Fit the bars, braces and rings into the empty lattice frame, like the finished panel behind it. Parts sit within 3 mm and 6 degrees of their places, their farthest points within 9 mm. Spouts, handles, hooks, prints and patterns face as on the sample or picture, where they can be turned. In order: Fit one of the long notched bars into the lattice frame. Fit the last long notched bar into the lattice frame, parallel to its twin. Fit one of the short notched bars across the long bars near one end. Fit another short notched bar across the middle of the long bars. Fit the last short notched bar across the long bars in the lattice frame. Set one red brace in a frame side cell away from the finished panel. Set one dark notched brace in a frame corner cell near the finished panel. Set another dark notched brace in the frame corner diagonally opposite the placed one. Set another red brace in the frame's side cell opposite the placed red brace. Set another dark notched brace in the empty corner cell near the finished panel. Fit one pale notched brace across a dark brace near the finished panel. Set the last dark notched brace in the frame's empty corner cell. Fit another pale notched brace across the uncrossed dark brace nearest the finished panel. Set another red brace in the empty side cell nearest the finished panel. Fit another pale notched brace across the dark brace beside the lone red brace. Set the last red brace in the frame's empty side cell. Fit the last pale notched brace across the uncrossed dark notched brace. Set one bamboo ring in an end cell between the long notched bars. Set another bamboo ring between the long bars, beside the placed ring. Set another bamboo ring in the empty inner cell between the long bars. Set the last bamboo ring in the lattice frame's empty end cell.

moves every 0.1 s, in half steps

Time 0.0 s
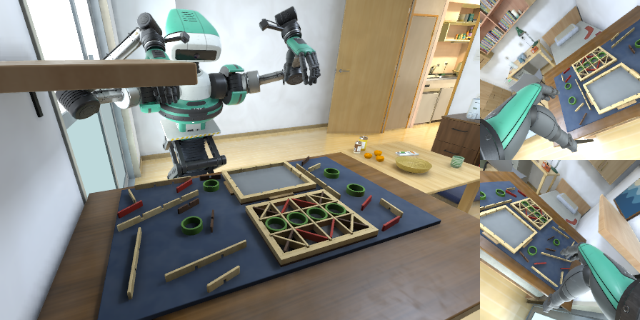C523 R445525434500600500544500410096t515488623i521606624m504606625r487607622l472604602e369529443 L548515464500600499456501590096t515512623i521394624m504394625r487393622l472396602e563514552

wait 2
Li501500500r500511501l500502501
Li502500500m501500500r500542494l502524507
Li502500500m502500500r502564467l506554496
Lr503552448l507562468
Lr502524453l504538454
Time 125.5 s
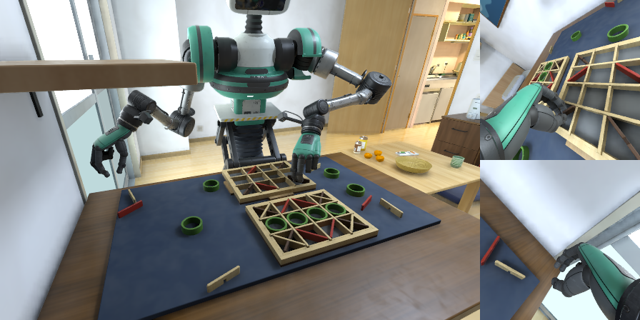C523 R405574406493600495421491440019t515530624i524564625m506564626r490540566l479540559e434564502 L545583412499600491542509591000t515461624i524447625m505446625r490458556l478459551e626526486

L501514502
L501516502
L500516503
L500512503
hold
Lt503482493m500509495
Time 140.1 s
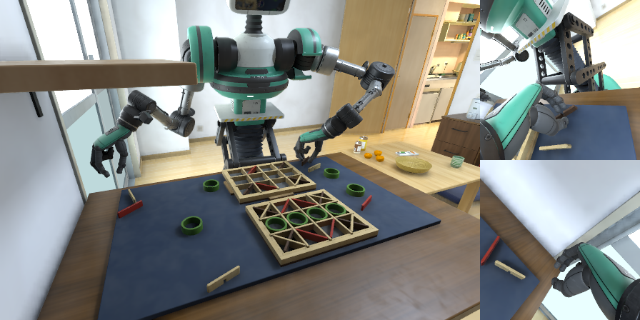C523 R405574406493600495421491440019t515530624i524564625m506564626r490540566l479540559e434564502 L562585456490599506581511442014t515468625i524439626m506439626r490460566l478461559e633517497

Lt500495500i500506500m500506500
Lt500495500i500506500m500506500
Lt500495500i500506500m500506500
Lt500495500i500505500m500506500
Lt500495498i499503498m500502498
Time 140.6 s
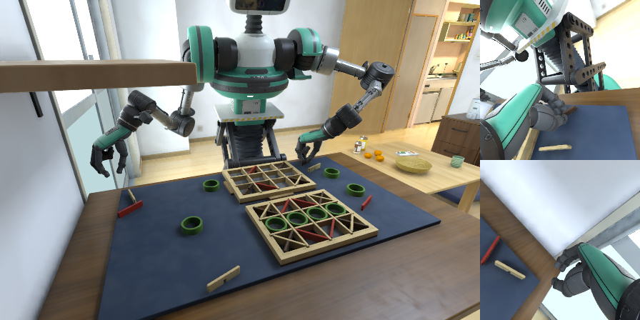C523 R405574406493600495421491440019t515530624i524564625m506564626r490540566l479540559e434564502 L561585456490599506581511442002t515463625i524446627m506446626r490460566l478461559e633517497

Lt501487495i498506497m499505496r500500498l501500498
L502498499t502480491i497509495m499508494r500500497
L500486500t503480492l501499497
L499474498500498500500i498510496m499509496r500500497
L492466497500492500500i498511496r500500497l501500498
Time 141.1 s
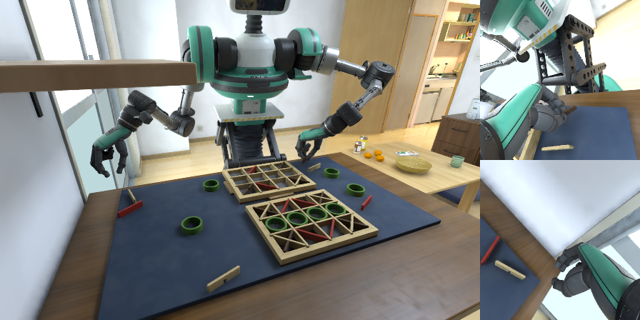C523 R405574406493600495421491440019t515530624i524564625m506564626r490540566l479540559e434564502 L561583456490599506581511442000t515461624i523446625m506446625r490460563l479460557e634516497

L482464492502484499500l500500498
L468464485502476499500r500500497l500500498
L459468480503468500500
L452478479503464500500r499500497l500499498e499496493
L452492479502464499500e498496489
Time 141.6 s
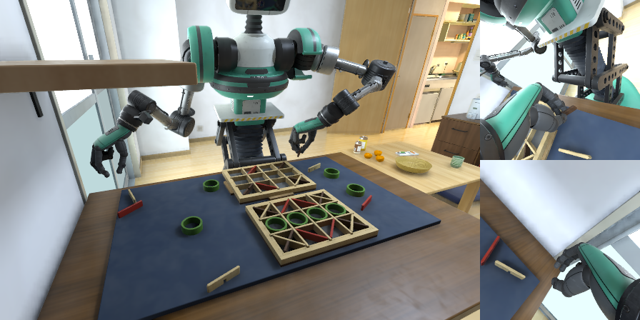C523 R405574406493600495421491440019t515530624i524564625m506564626r490540566l479540559e434564502 L553574451490599506592512463000t515461624i523447626m505447625r490460559l479460553e634515496

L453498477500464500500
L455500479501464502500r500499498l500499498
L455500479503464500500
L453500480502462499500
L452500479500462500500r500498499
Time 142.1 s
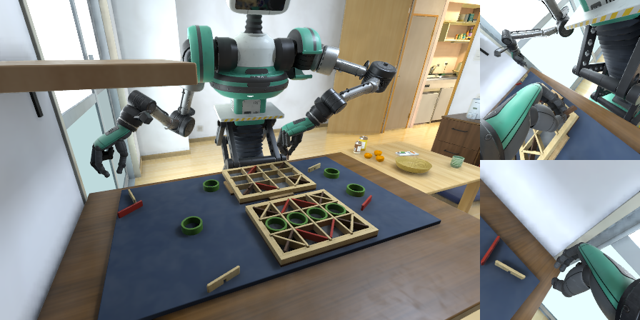C523 R405574406493600495421491440019t515530624i524564625m506564626r490540566l479540559e434564502 L540574445489599504599511496000t515461624i523447626m505447625r490459556l478459551e632516492

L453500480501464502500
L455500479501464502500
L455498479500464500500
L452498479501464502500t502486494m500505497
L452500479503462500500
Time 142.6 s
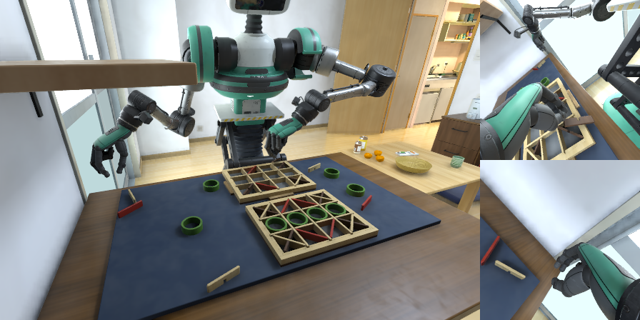C523 R405574406493600495421491440019t515530624i524564625m506564626r490540566l479540559e434564502 L529574440487599501596512526000t515456622i523449625m505451623r490457556l478459551e629520486

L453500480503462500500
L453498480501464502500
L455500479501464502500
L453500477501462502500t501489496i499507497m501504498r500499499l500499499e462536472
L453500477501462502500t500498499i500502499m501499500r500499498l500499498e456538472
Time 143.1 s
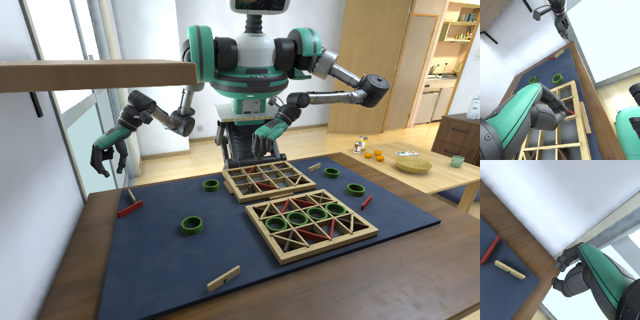C523 R405574406493600495421491440019t515530624i524564625m506564626r490540566l479540559e434564502 L515574433486599499580512559000t515456623i523449625m505451623r490457556l478458550e620528479

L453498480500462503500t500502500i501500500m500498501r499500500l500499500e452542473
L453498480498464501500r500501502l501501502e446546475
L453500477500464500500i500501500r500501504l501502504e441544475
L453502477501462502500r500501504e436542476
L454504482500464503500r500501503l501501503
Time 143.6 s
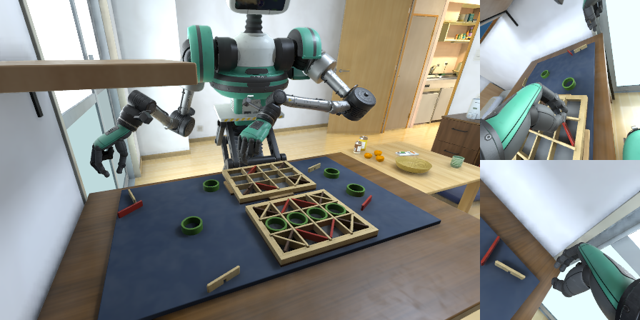C523 R405574406493600495421491440019t515530624i524564625m506564626r490540566l479540559e434564502 L502574427485599496555512583000t515458623i524448625m505449624r490458558l478459553e606539471

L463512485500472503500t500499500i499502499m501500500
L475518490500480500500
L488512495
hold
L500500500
